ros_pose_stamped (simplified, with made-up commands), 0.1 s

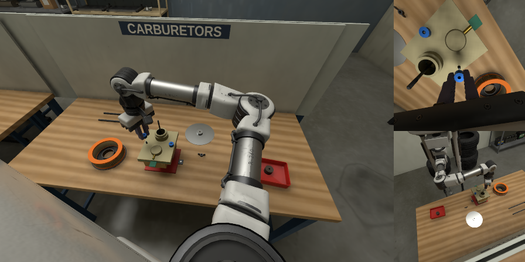R 528 401 175, -1 1 -100, -99 15 1, 17. Base. Head 26 47. Camera 242 35 641, 61 30 -73, 44 -90 0
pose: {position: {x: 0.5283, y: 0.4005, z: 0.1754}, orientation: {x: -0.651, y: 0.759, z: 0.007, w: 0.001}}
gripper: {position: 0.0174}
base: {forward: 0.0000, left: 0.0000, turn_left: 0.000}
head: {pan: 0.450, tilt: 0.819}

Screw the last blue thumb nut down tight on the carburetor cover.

pose: {position: {x: 0.5287, y: 0.4019, z: 0.1674}, orientation: {x: -0.651, y: 0.759, z: 0.007, w: 0.001}}
gripper: {position: 0.0000}
base: {forward: 0.0000, left: -0.0001, turn_left: 0.000}
head: {pan: 0.453, tilt: 0.819}
